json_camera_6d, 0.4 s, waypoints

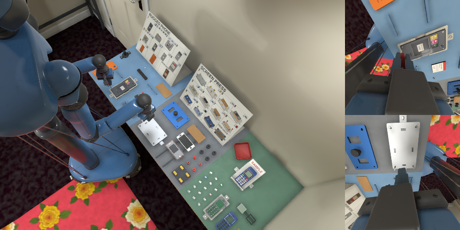R -141 21 1375, 0 41 91, -68 67 -30, 0. L -410 -209 1518, -1 41 91, 100 -8 4, 13. Base. Camera 1407, 0 -40 -92
{"right": {"position": [-0.141, 0.021, 1.375], "rotation": [0.729, 0.626, -0.277, -0.684, 0.666, -0.298], "gripper": 0.000}, "left": {"position": [-0.410, -0.209, 1.518], "rotation": [-0.092, -0.911, 0.403, 0.996, -0.081, 0.044], "gripper": 0.013}, "base": [0.000, 0.000, 0.000]}

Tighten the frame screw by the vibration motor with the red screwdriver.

{"right": {"position": [-0.142, 0.021, 1.375], "rotation": [0.729, 0.626, -0.276, -0.684, 0.666, -0.298], "gripper": 0.000}, "left": {"position": [-0.412, -0.208, 1.518], "rotation": [-0.833, -0.505, 0.227, 0.554, -0.762, 0.336], "gripper": 0.000}, "base": [0.000, 0.000, 0.000]}
